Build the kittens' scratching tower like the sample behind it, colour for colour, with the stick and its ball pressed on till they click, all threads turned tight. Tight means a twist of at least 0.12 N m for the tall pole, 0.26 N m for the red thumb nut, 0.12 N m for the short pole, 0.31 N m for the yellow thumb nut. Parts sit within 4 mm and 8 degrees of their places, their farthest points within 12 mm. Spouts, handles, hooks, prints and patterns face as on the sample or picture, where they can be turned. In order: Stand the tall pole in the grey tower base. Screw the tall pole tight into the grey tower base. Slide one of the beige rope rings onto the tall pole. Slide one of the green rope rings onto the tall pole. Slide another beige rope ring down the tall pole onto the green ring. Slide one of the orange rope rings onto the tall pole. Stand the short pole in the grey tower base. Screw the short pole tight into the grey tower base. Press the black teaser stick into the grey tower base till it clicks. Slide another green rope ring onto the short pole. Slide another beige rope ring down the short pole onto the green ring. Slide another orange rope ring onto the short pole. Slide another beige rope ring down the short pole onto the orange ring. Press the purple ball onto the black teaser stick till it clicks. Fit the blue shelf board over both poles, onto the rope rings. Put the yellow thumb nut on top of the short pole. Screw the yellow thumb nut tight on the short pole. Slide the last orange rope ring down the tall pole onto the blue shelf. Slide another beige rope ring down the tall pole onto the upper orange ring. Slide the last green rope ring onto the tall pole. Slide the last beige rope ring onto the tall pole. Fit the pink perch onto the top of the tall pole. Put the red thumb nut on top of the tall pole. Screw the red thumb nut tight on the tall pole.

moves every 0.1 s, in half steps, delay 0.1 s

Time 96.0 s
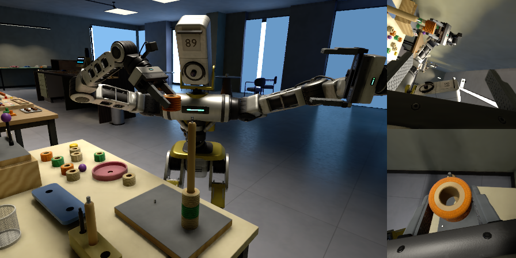C515 R487527418569564467457500410053e397524474 L575504400401498512500401486110e610521461

R556502471
R558506472
R547514478
R527528487e514500490
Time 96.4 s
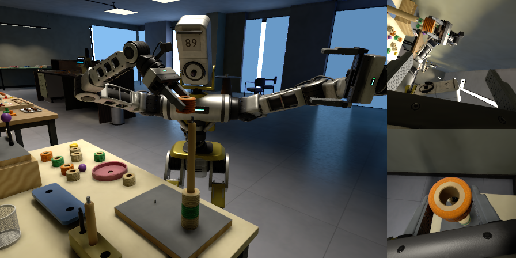C515 R497527412569565467457500410053e406522467 L575504400401498512500401486110e610521461

R509540494
R500554500
R499570502
R500590500
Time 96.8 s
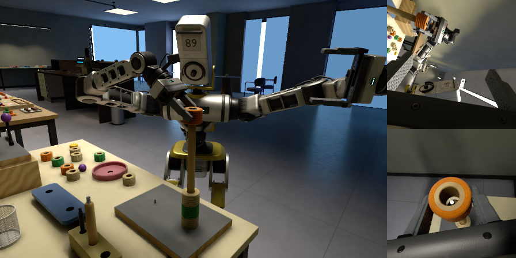C515 R501538411569564467457500410053e405526466 L575504400401498512500401486110e610521461

R500604500
R500612500
R500614500
R500614500
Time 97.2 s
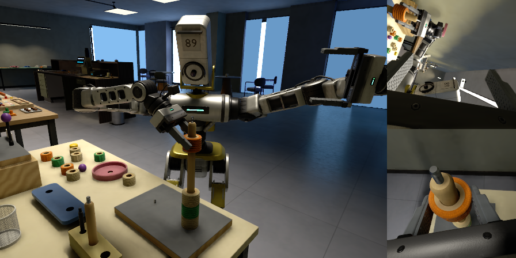C515 R501557411569564467457500410053e402534466 L575504400401498512500401486110e610521461

R500610500e493542500
R500598500e499538497
R500582500e498534499
R500556500e501522498
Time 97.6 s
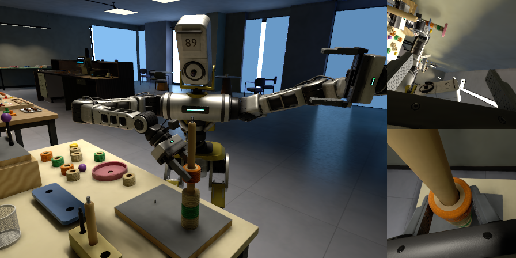C515 R501580411569564467457500410053e401544466 L575504400401498512500401486110e610521461

R500532500
R500512500
hold
hold
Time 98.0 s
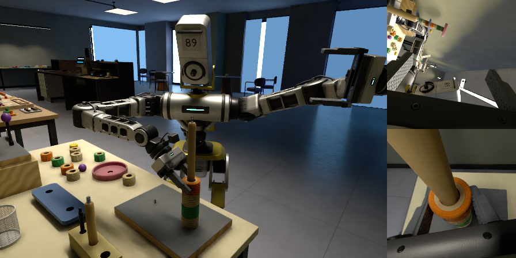C515 R501589411569564467457500410053e401547465 L575504400401498512500401486110e610521461

R500504500502500501519
hold
R500500500
hold
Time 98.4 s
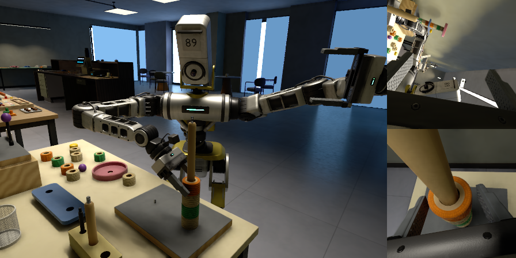C515 R501589411569565467457500410072e401548465 L575504400401498512500401486110e610521461

R497496501
R491494504
R477488509
R459480517
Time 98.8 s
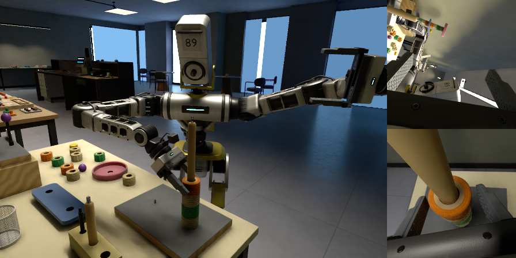C515 R500589411569565467457500410072e401547466 L575504400401498512500401486110e610521461

R442474518500498504500
R432478507502492511500
R428484490503488518500
R426492475504484524500
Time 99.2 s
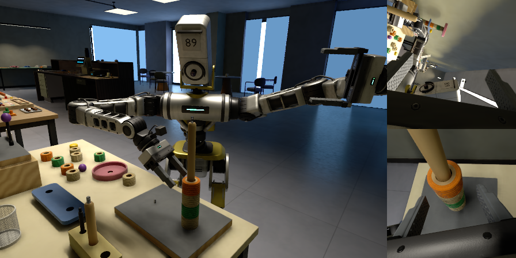C515 R487584413566569470460499408072e393545474 L575504400401498512500401486110e610521461

R424498466505480529500
R423502461506478532500
R424500459504478531500
R423500461504480531500
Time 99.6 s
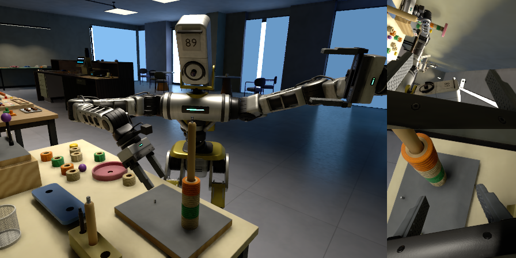C515 R472583407556581480473495404072e394543472 L575504400401498512500401486110e610521461

R421500460504480531500
R421500460504480531500
R421500460504480531500e536472473
R421500460503480533500e541474469
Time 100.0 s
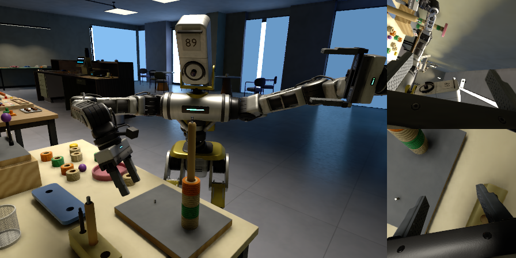C515 R455583398539592490489494401072e400540467 L575504400401498512500401486110e610521461

R421498457505480534500
R422498458506480532500
R426500460504480531500
R438504468502482527500
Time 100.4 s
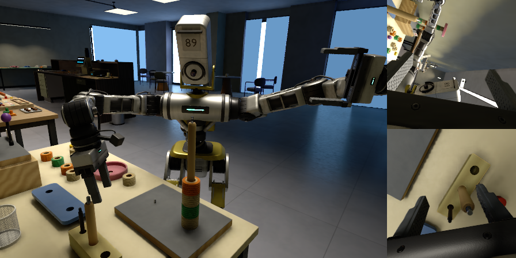C515 R437582389515599499508498400072e413535458 L575504400401498512500401486110e610521461

R455508478501486522478
R474514488500490514500
R490516494499494509500
hold
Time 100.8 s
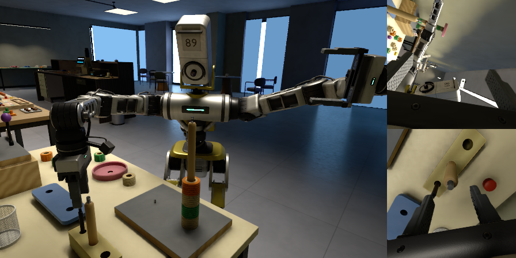C515 R428584385501600501517501402050e418535455 L575504400401498512500401486110e610521461

R498502499
R498500499
hold
hold
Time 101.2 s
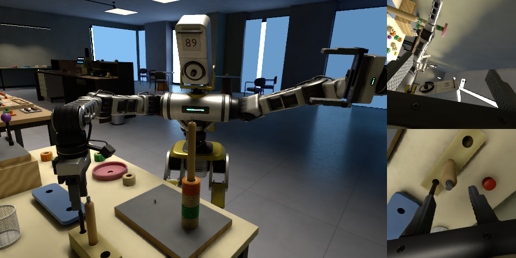C515 R428585384500600500518500402050e418535455 L575504400401498512500401486110e610521461

hold
R506506502
R512514503
R519526503
R522534502
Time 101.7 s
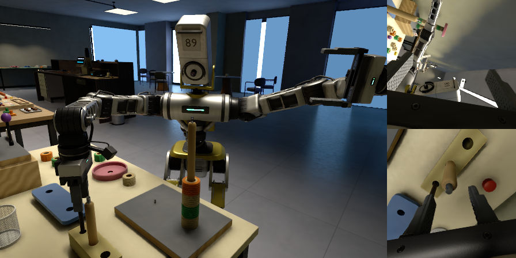C515 R430587385500600500518500402050e418536455 L575504400401498512500401486110e610521461

R518538502
R511534502
R504526500
R502518501
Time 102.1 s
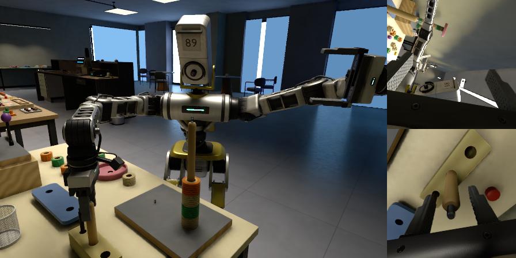C515 R433594385500600500518500402050e417539455 L575504400401498512500401486110e610521461

hold
R500502500
hold
R500500500499498502460
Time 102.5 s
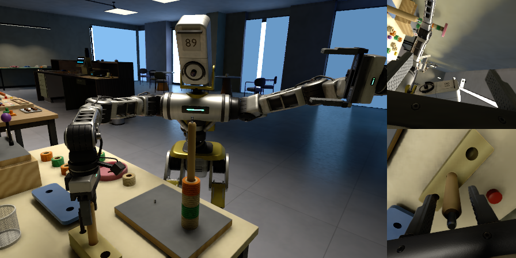C515 R433596385500600500518500402050e417540455 L575504400401498512500401486110e610521461

R500500500499498502460
R500500500500500500461
hold
hold
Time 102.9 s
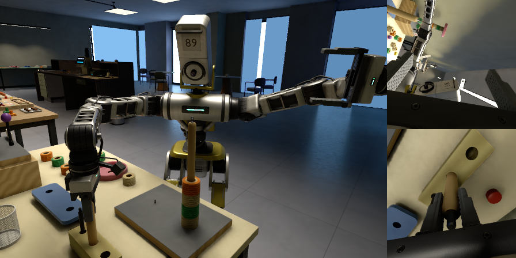C515 R433596385499600500518500402022e417540455 L575504400401498512500401486110e610521461

hold
R502488501
R502474501
R501456498
R500444500
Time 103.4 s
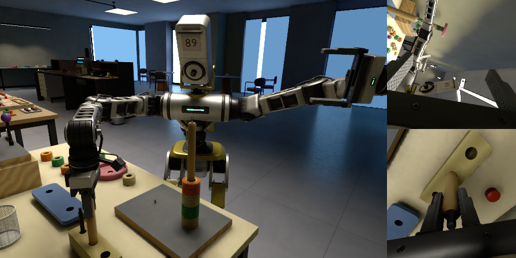C515 R433593385500600500518500402022e417539455 L575504400401498512500401486110e610521461

R502434501500498500500
R505436508500494500500
R525460532500486500500
R544486561500476500500
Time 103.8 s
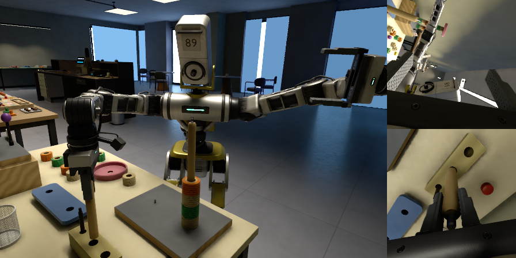C515 R436579388500600500523500403022e416532457 L575504400401498512500401486110e610521461

R555502577500472500500
R561508583501472498500e456488532
R564510586501472498500e468490525
R564512586503472499500
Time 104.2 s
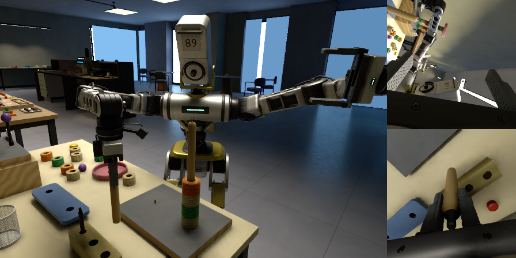C515 R447580403499600499541500409022e408530463 L575504400401498512500401486110e610521461

R563512584501472498500
R563512584501472498500
R561510583500472500500
R560510578502474501500
